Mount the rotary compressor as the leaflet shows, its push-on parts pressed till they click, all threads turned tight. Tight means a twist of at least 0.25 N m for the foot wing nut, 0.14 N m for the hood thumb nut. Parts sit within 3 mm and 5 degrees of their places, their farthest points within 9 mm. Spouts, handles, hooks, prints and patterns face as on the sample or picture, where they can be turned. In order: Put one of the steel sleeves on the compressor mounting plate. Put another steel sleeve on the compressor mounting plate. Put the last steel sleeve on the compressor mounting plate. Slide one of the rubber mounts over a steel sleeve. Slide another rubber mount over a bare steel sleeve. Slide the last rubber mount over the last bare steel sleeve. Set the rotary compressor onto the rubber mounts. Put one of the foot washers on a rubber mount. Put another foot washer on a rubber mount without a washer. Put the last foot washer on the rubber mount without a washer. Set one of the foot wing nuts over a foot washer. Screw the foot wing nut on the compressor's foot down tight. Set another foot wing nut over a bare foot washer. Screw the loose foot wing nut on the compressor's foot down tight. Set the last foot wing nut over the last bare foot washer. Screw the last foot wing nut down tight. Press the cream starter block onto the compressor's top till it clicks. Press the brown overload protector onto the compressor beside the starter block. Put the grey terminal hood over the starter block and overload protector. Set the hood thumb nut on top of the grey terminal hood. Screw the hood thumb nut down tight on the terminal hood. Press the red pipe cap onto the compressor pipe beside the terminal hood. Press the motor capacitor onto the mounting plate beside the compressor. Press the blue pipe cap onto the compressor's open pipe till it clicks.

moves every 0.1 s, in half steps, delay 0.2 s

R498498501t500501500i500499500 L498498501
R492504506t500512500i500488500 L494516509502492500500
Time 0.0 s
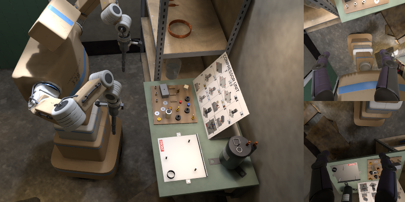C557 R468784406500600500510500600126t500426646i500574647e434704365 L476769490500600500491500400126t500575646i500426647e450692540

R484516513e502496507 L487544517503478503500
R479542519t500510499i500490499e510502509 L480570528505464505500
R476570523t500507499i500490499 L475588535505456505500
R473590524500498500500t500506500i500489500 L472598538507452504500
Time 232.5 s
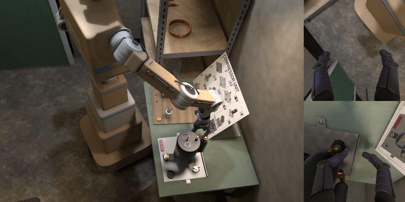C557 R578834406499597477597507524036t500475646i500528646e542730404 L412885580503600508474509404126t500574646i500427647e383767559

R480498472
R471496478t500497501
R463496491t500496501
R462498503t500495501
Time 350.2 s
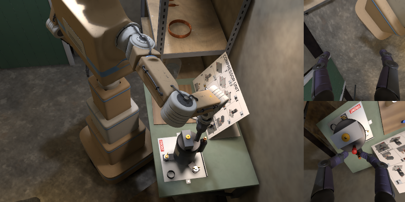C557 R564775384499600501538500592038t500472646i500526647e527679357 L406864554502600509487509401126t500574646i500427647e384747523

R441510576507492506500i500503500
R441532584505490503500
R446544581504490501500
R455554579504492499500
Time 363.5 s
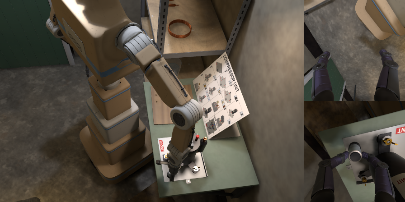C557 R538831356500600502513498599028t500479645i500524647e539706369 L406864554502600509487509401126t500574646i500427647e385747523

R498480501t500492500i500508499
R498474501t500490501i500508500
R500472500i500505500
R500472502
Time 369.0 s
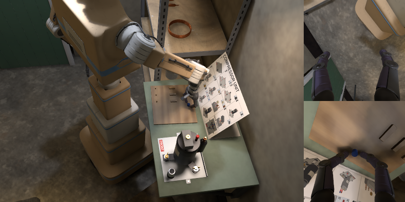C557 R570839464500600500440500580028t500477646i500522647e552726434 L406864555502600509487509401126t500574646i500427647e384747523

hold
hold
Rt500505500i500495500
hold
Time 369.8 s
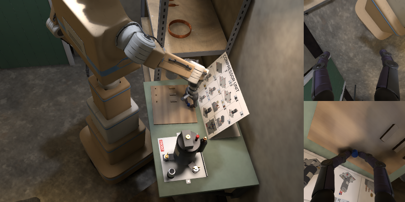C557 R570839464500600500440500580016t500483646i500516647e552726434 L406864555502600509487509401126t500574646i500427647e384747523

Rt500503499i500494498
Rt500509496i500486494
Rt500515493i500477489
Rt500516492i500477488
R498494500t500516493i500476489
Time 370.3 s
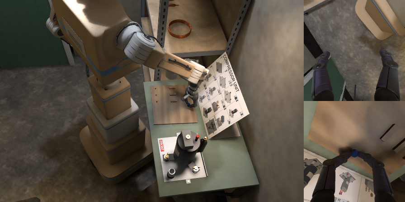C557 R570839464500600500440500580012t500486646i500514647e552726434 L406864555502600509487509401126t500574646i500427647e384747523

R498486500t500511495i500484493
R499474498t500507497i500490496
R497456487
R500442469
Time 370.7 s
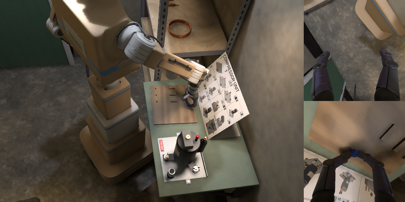C557 R570838464500600500440500580010t500487646i500513646e554724432 L406864555502600509487509401126t500574646i500427647e384747523

R503432447t500508497i500488495e535448428
R504428427t500510496i500485494
R503430416t500511496i500483493
R504432412t500513495i500481492
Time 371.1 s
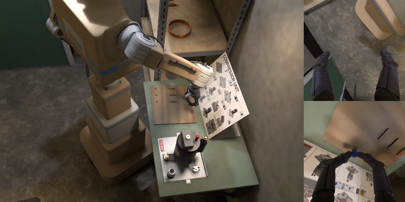C557 R570825456501600500440500580011t500486646i500514646e561714417 L406864555502600509487509401126t500574646i500427647e385747523

R506432411t500514494i500478490
R505434408t500516493i500476489
R504436410
R504436410i500477489
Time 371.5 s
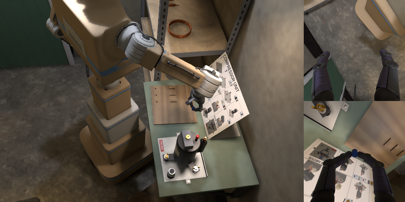C557 R572811438501600501440500580010t500487646i500513646e560703396 L406864554502600509487509401126t500574646i500427647e385747523

R504436410
R504436410
R504440410
R505440408
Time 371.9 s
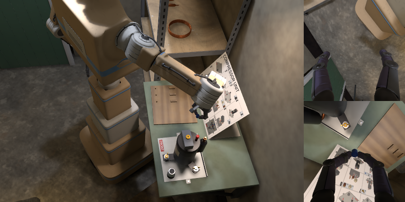C557 R573797416500600501439500580010t500487646i500513646e553692379 L406864554502600509487509401126t500574646i500427647e385747523

R502442412
R503444414t500513494i500480491
R503452424t500515493i500478490
R504460435t500513494i500480491
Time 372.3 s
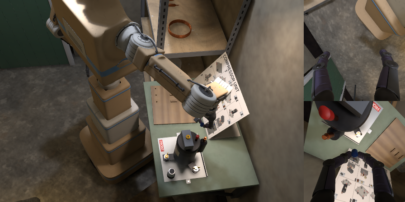C557 R575786399500600501439500580010t500487646i500513646e542684366 L406864554502600509487509401126t500574646i500427647e385747523

R503468447t500508497i500487495
R501476463t500507497i500490496
R499486479
R500494494t500507497
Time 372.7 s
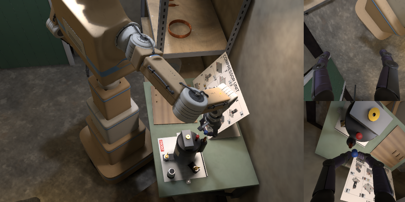C557 R575779386500600501440500580010t500487646i500514646e536680362 L406864554502600509487509401126t500574646i500427647e385747523

Ri500489496
hold
hold
hold
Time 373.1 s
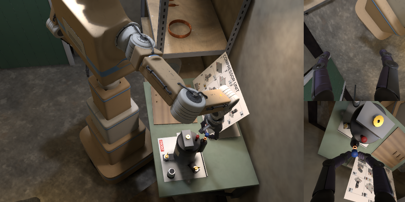C557 R576778384500600500440500580011t500486646i500514646e535680361 L406864554502600509487509401126t500574646i500427647e385747523

R497496503
hold
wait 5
R499510504
R501524504
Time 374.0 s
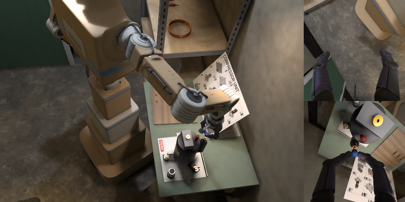C557 R576778384500600500440500580011t500486646i500514646e535680362 L406864554502600509487509401126t500574646i500427647e385747523

R501522502
R500516502
R498510501
R498506501
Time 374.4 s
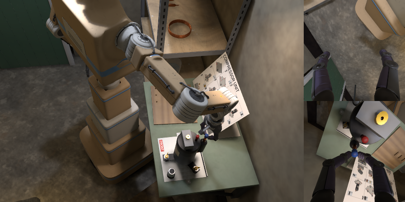C557 R576783385500600500439500580011t500486646i500514646e538682363 L406864554502600509487509401126t500574646i500427647e385747523

R498506501
R498504501
hold
R498498501
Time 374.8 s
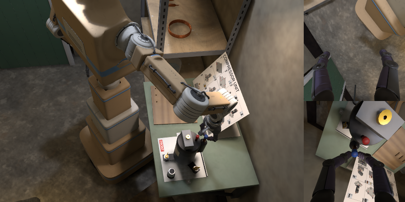C557 R576785385500600500440500580011t500486646i500514646e538682363 L406864554502600509487509401126t500574646i500427647e385747523

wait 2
R498502501t500509496i500486494
R498508501t500515493i500478489
R498512501t500519491i500472486
R500512502
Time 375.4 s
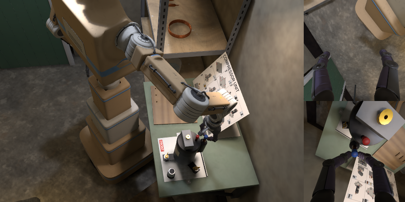C557 R576786385500600500440500580010t500487645i500514646e539682364 L406864554502600509487509401126t500574646i500427647e385747523

R498512501
R496514499t500522489i500469483
R494518499t500525486i500465478
R493518496t500528483i500462474
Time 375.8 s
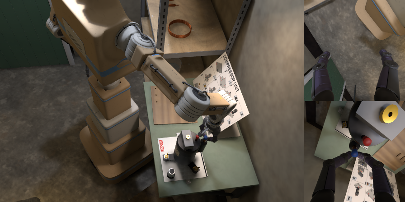C557 R576788385501600501440500580006t500488645i500511645e540683365 L406864555502600509487509401126t500574646i500427647e385747523

R491514496t500530480i500459470
Rt500528480i500464470
Rt500529479i500462468
Rt500496504i500506506
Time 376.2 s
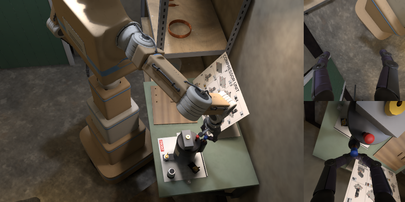C557 R578790386501600501439500579000t500495642i500502640e541684365 L406864555502600509487509401126t500574646i500427647e385747523

Rt500496504i500506506
Rt500498503
Rt500502502i500501503
R487496493t500507497i500490496
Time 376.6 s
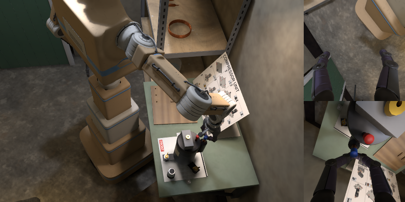C557 R577790386501600501439500579000t500492645i500505645e541684365 L406864554502600509487509401126t500574646i500427647e384747523

R489492493t500522486i500468479
R489492493t500534474i500454459
Rt500535473i500454456
Rt500534474i500455457
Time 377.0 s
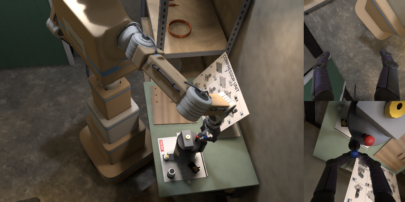C557 R578790386501600501439500579000t500495645i500503645e541684365 L406864554502600509487509401126t500574646i500427647e384747523

hold
hold
R485492492
hold
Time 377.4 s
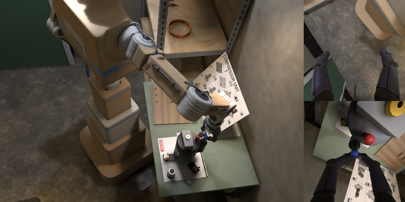C557 R578790386501600501439500579000t500495644i500504645e540684365 L406864554502600509487509401126t500574646i500427647e384747523

hold
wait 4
R492494498t500530478i500458463
R500496502t500513491i500477484
R500490502t500491500i500507499
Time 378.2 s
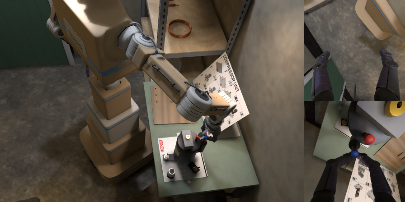C557 R578790386501600501439500580000t500495644i500504645e541684365 L406864554502600509487509401126t500574646i500427647e384747523

R498482501t500483502i500518502
R498480501i500518503
R500484500
R496488499
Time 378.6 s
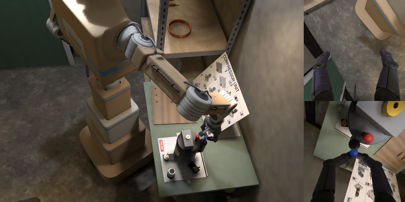C557 R578788386500600500440500580014t500483645i500513645e541684365 L406864554502600509487509401126t500574646i500427647e385747523

R494492499
R491494496
R489496493
R489496495
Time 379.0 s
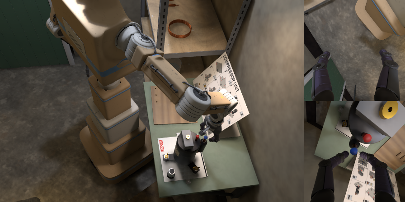C557 R577786385500600500440500580028t500477646i500522647e540683364 L406864554502600509487509401126t500574646i500427647e385747523

R493498496
R494498499
hold
R498496501
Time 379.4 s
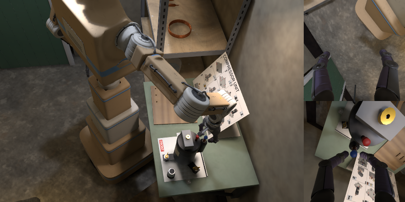C557 R576786384500600500440500580028t500477646i500522647e539682364 L406864554502600509487509401126t500574646i500427647e385747523

hold
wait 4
R498494500507500498500
R497492497518500494500e470494480 Le500502500
R494492492525500492500e459494473
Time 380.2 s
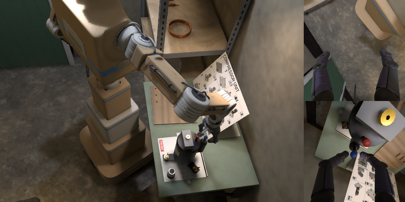C557 R576786385500600501439499580028t500477646i500522647e538682363 L406864554502600509487509401126t500574646i500427647e385747523

R494492492528500489500
R494490492527500490500
R495490495523500491500
R499494498514500495500
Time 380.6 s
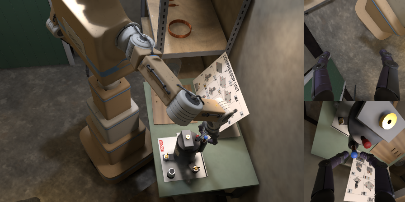C557 R575785383506598518439489579028t500477646i500522647e530680358 L406864554502600509487509401126t500574646i500427647e384747523

hold
hold
hold
R498496501
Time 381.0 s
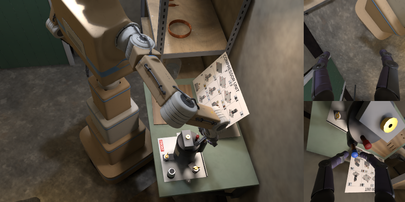C557 R575785383509596527439484577028t500477646i500522647e528680357 L406864554502600509487509401126t500574646i500427647e384747523

hold
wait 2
Rt500506500i500495500
hold
Rt500506500i500495500
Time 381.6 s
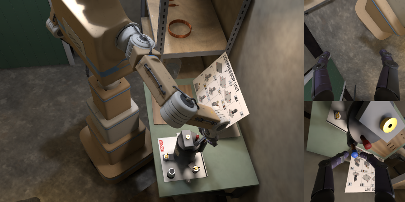C557 R575784383509596527439484577028t500477646i500522647e528680357 L406864554502600509487509401126t500574646i500427647e384747523

Rt500506500i500495500
Rt500506500i500495500
Rt500501500i500497500
Rt500506497i500490496
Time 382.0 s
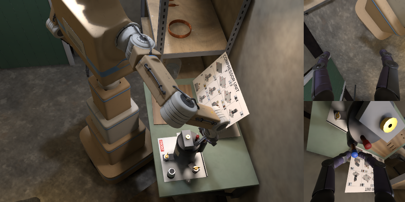C557 R575784383509596527439484577015t500485647i500516647e528680357 L406864554502600509487509401126t500574646i500427647e384747523

Rt500512494i500481491
Rt500517492i500476488
hold
R500498502496500501500i500477489
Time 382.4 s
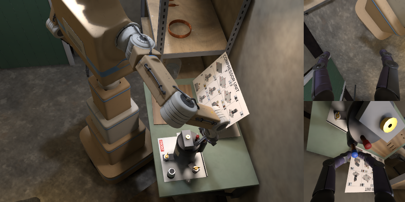C557 R575784383509596527439484577011t500487646i500514646e528680357 L406864554502600509487509401126t500574646i500427647e384747523

R499498504491500502500
R500498506484500504500
R502496509480500507500
R502496509475500508500
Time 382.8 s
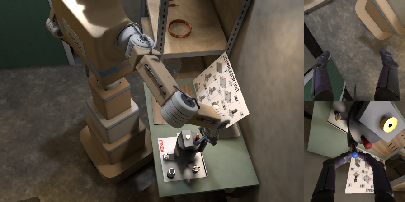C557 R575785383508598521439488578010t500487646i500514646e529680358 L406864554502600509487509401126t500574646i500427647e384747523

R500498508475500508500
R500498506480500507500
R500496506484500506500
R499496504491500504500
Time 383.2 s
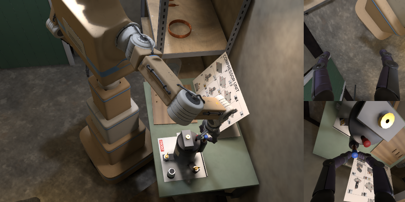C557 R575785384502600506439497579010t500487646i500514646e536682362 L406864554502600509487509401126t500574646i500427647e384747523

R499498504496500501500
R498498501
hold
hold
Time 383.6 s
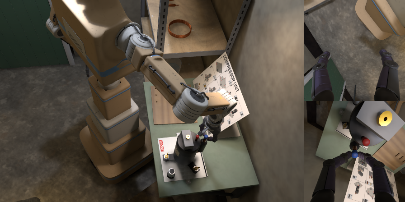C557 R576785384500600500440500580010t500487646i500514646e538682363 L406864554502600509487509401126t500574646i500427647e384747523

hold
hold
hold
R498502501t500525486i500464478
